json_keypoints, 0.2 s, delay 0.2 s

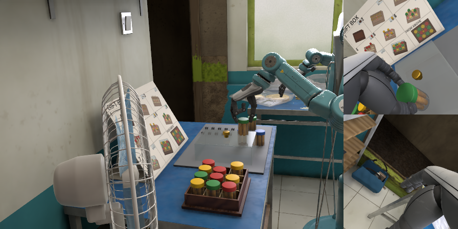R 316 -332 869, -6 0 -100, 100 0 -6, 96, tips 15 -12 123, 21 106 124, 4 106 125. L 424 368 936, 0 -1 -100, -95 -32 0, 22, tips 15 -20 124, 15 -68 125, 7 -45 63. Base. Camera 161 1509 1300, 41 -87 -28, -91 -41 -6
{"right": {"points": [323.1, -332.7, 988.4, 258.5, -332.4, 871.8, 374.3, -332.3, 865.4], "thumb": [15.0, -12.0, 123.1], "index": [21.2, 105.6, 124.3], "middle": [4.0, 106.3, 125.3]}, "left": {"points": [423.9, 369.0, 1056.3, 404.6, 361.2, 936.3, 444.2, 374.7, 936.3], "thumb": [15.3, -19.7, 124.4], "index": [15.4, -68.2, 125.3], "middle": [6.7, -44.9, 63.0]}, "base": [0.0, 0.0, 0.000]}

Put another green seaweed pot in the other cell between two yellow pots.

{"right": {"points": [323.1, -332.6, 988.4, 258.5, -332.5, 871.9, 374.3, -332.4, 865.4]}, "left": {"points": [410.6, 470.6, 1056.4, 400.0, 464.0, 936.3, 422.6, 478.0, 936.5], "thumb": [15.9, -30.9, 122.6], "index": [16.4, -57.8, 123.0], "middle": [6.7, -45.3, 62.2]}, "base": [-0.2, 0.0, 0.000]}
